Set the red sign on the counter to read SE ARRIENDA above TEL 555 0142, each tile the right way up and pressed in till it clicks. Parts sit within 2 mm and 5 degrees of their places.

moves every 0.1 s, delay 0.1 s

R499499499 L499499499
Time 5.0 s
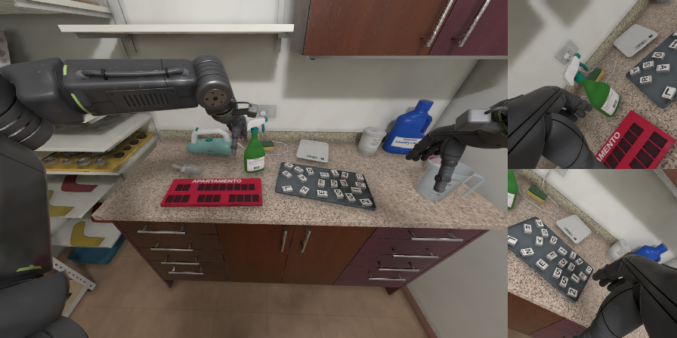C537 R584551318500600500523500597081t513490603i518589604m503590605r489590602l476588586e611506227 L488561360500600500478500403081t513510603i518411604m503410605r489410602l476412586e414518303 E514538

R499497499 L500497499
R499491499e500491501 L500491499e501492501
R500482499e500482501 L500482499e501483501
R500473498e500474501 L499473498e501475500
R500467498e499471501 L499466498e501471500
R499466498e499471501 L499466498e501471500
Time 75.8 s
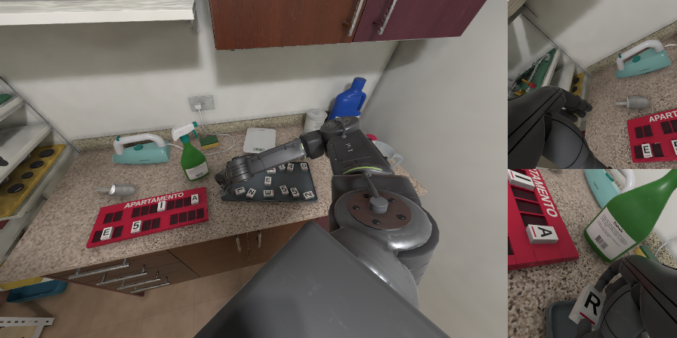C548 R466642351500600500428500569023t513515591i514563591m505538553r492535547l482535543e557570342 L387558296500600500567500426081t513510603i518411604m503410605r489410602l476412586e392515203 E459548

R425499478501519501500
R425499478500518501500e414519490
R425499478500518500500e412513483
R425500478500518500500e408499477
R425502478500519500500e406487469
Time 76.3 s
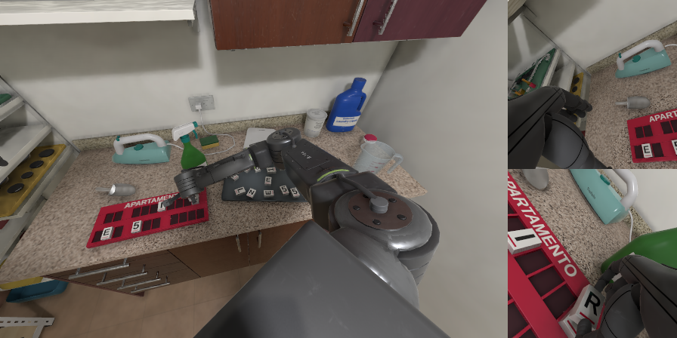C548 R435642342500600500449501586023t513515591i514563591m505538553r492535547l482535543e522578341 L388558296500600500567500426081t513510603i518411604m503410605r489410602l476412586e392514203 E459548

R427503480501518500500e409485459
R434504483501517501500e420494451
R445505485501514501500
R461506489501510501500
R476506493500506501500
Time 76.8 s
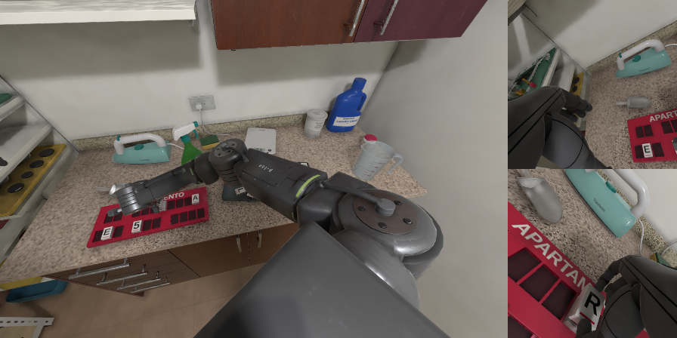C548 R407644334501600500472500596023t513515591i514563591m505538553r492535547l482535543e488576324 L388558296500600500567500426081t513510603i518411604m503410605r489410602l476412586e393515203 E459548

R489504498500503501500
R497502500
hold
hold
hold
hold
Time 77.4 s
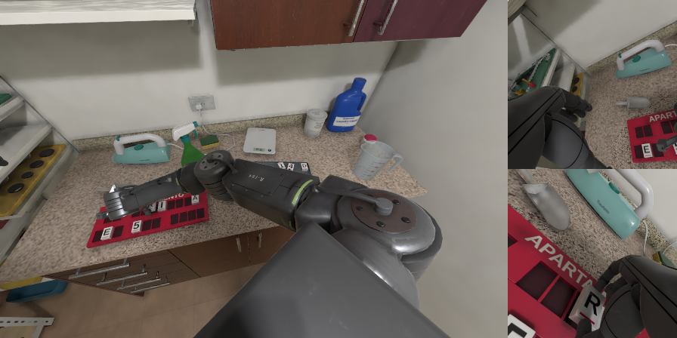C548 R402645332500600500475500597023t513515591i514563591m505538553r492535547l482535543e480578316 L388558296500600500567500426081t513510603i518411604m503410605r489410602l476412586e392515203 E459548

hold
hold
R503499502
R504499502
hold
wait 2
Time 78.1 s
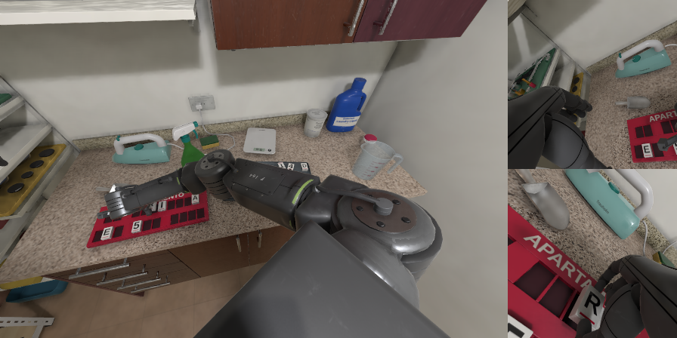C548 R402645333500600500475500597023t513515591i514563591m505538553r492535547l482535543e481578316 L388558296500600500567500426081t513510603i518411604m503410605r489410602l476412586e392515203 E459548

hold
R501503500
R501507500
R502509499
R502508499
R502508499
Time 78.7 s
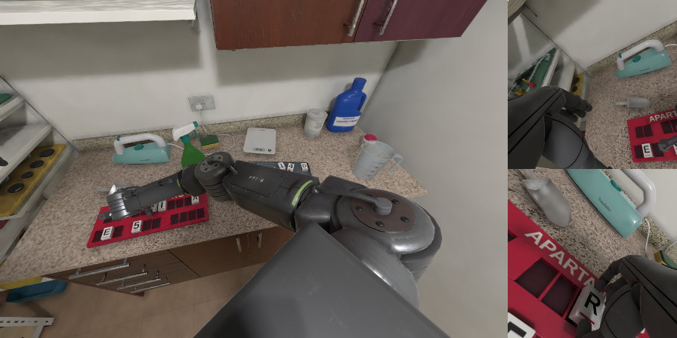C548 R402648333500600500475500597023t513515591i514563591m505538553r492535547l482535543e481579315 L388558296500600500567500426081t513510603i518411604m503410605r489410602l476412586e392515203 E459548

R502508500
R502508500
R502507500e499509493
hold
hold
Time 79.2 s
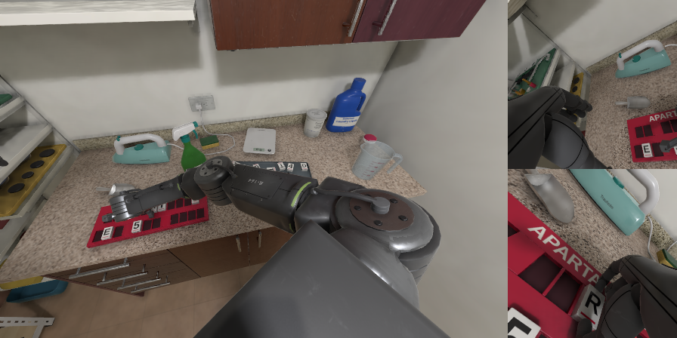C548 R402650333499600500475500597023t513515590i514563591m505538553r492535547l482535543e480581314 L388558296500600500567500426081t513510603i518411604m503410605r489410602l476412586e392515203 E459548

hold
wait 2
R502502500t501508498i501492498
R502498500t500500501i500499500
Rt500499500i500501500
R502497500t499498500i500501500
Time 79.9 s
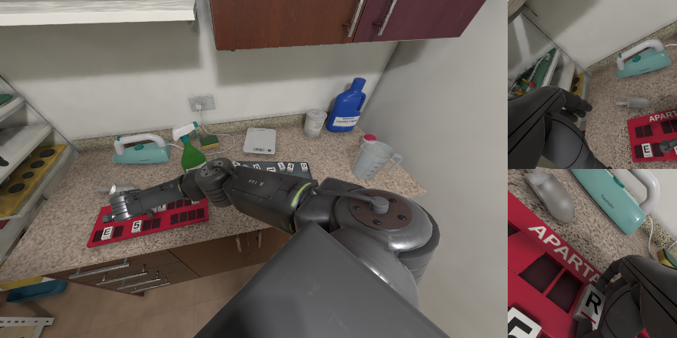C548 R402650333500600500475500597023t513515590i514564591m505538553r492535547l482535543e480582314 L387558296500600500567500426081t513510603i518411604m503410605r489410602l476412586e392515203 E459548

R502497500t500497500i500502500
R502495500t500497500i500503500
R502489500t500495501i499505500m500499503r500499503l500499503
R504483500t500497501m500500505
R512479502m500500505l501498505
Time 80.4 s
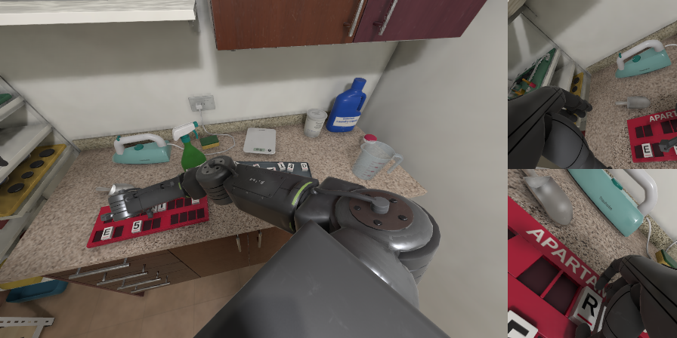C548 R402648333500600500475500597031t513510591i514569591m505537554r492534549l482534544e481581315 L388558296500600500567500426081t513510603i518411604m503410605r489410602l476412586e392515203 E459548

R523479505m500500505r500500505e518481529
R540484510500499500500m500499504l500500502e528472540
R556491514m500499504l500500501e535463545
R568496517r500500502l500500501e540456544
R576499520e546458540
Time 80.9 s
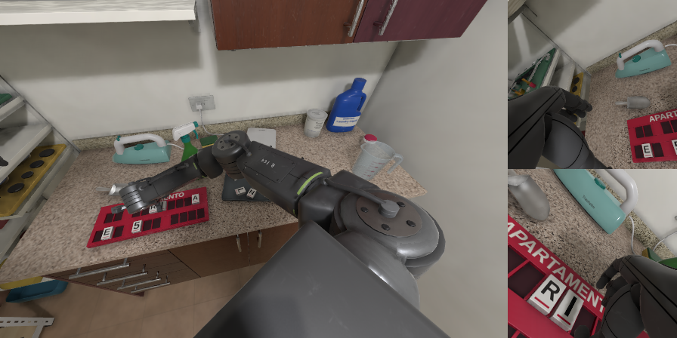C548 R415642336499600501474499597032t513509591i513570591m505536562r492534554l482533548e490572328 L388558296500600500567500426081t513510603i518411604m503410605r489410602l476412586e392514203 E459548

R579500522499500499500l500500501e552467535
R579501523l500500501e560477531
R577501524499499499500e565485526
R576500525e570491521
R574499527500499499500e572495515
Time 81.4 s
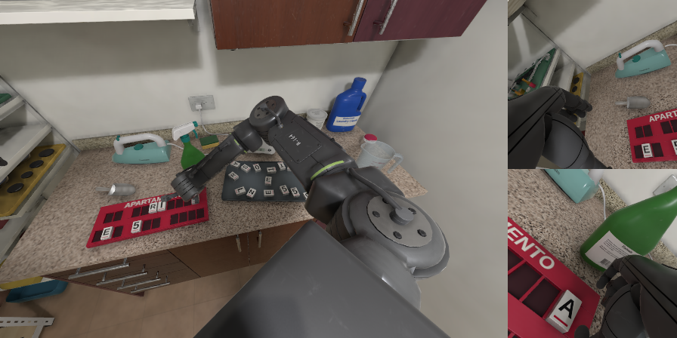C548 R446641346499600500473499596032t513509591i513570591m505536562r492534555l482533550e512559343 L388557296500600500567500426081t513510603i518411604m503410605r489410602l476412586e392515203 E459548

R574500527500499499500e572495509
R572500528500499499500
R571500529e574501496
R569500530500499499500e578506489
R569500531e575507483
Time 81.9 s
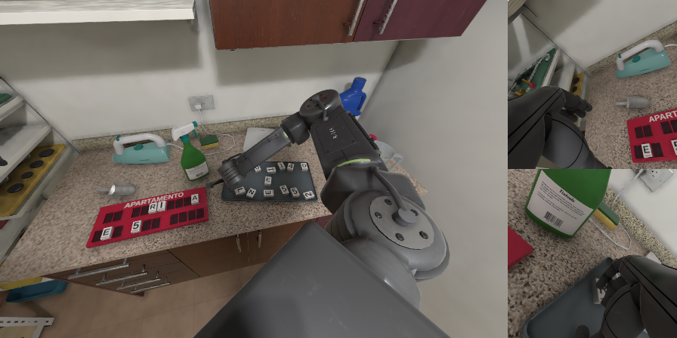C548 R476641359500600500472500596032t513509591i513570591m505536562r492534555l482533550e543556347 L388557296500600500567500426081t513510603i518411604m503410605r489410602l476412586e392515203 E459548

R568499533
R567500534500499500500
R566502535
R565505536500499500500
R564507537
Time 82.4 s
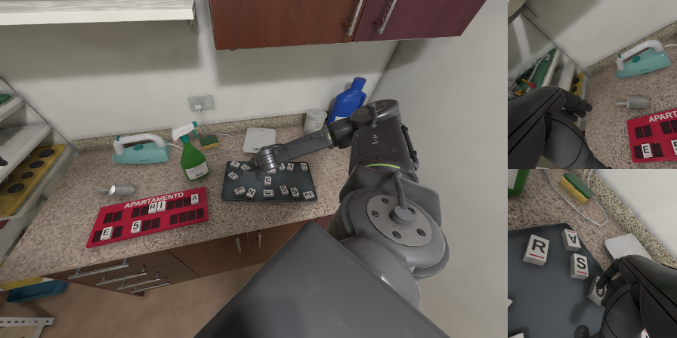C548 R504642373500600500470500595032t513509591i513570591m505536562r492534555l482533550e572558338 L387557296500600500567500426081t513510603i518411604m503410605r489410602l476412586e391515203 E459548

R562508537501499500500
R556508535
R549509531
R536509523
R524508515
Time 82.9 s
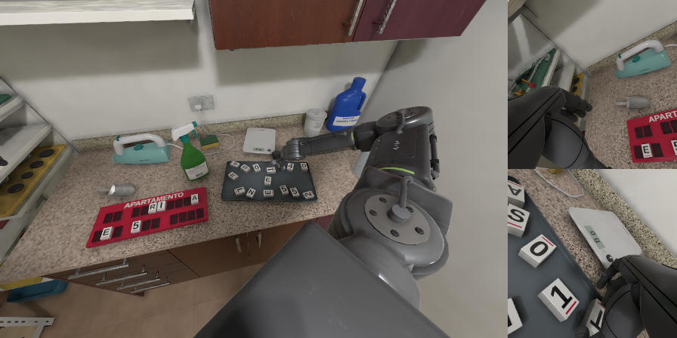C548 R527646389499600500469500595032t513509591i513570591m505536562r492534555l482533550e584557331 L387557296500600500567500426081t513510603i518411604m503410605r489410602l476412586e391515203 E459548

R513505508
hold
hold
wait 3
R499499498
R498499497
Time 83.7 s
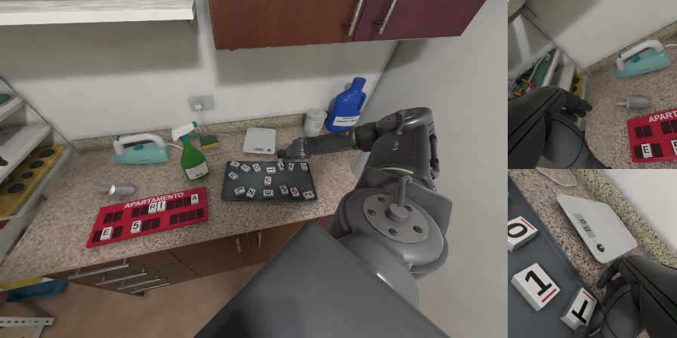C548 R532648392500600500469500595032t513509591i513570591m505536562r492534555l482533550e584558330 L387557296500600500567500426081t513510603i518411604m503410605r489410602l476412586e391515203 E459548

hold
R498499497
R499499498500499500500
hold
hold
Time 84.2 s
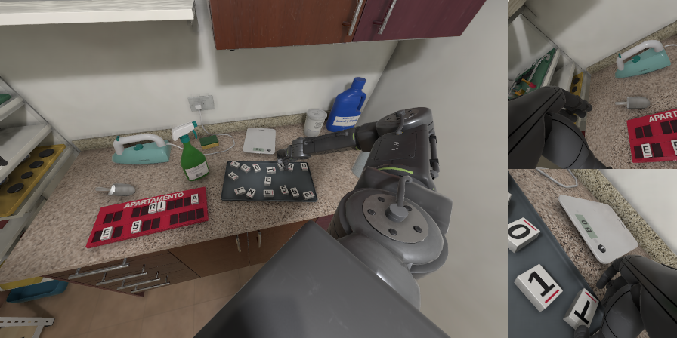C548 R532648392500600500469500595032t513509591i513570591m505536562r492534555l482533550e584558330 L387557296500600500567500426081t513510603i518411604m503410605r489410602l476412586e391515203 E459548

R500505498500502500500t500501499i500498500
R499511498500504500500t500504499i500495500
R499511498t500504499i500495500
Rt500505500i500495500
R500501499t501505500i501495500
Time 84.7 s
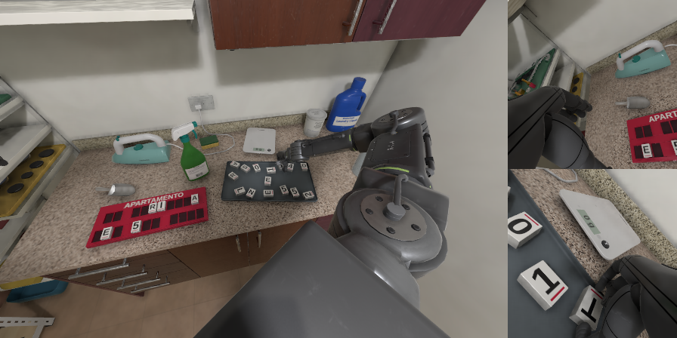C548 R532651392500600500472500596025t513513590i513565591m505536562r492534555l482533550e583559332 L387557296500600500567500426081t513510603i518411604m503410605r489410602l476412586e391515203 E459548

Ri501495500
Rt500502499i500497499
Rt500507498i501491497m500500498r500500498l501500499
Rt500514497i502486495m500500497l501500498
Rt501515497i502486495r500500497
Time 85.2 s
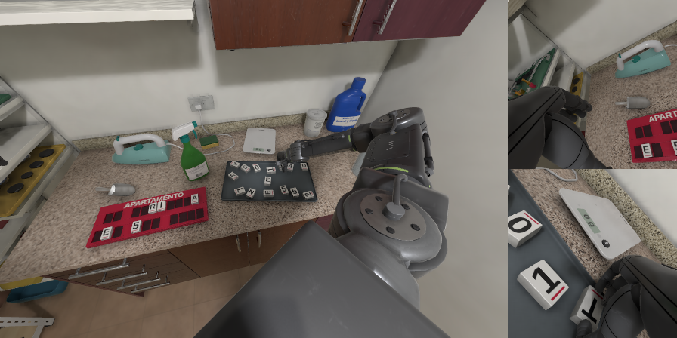C548 R532651392500600500472500596023t513514590i514563591m505536561r492534554l482533549e582559332 L387557296500600500567500426081t513510603i518411604m503410605r489410602l476412586e391515203 E459548

Rt502516496i503485495m500500497l500500498
Rt502517495m500500497r500500498l500500498
R500495499r500500498
R500487499i502484494m500500497r500500498l501500498
R500478499
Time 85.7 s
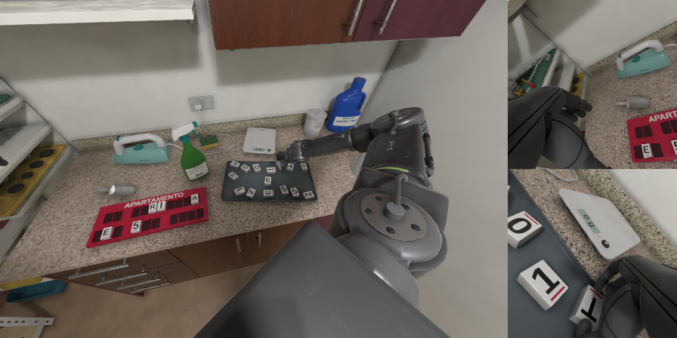C548 R532651392500600500472500596022t513515591i515563592m505536557r492534551l482533546e583559332 L387557296500600500567500426081t513510603i518411604m503410605r489410602l476412586e391515203 E459548

R500473499m500500498r500500498l500501498
R500476498m500500498r500500498
hold
R500493498
Rm500501499r499501499l500501499
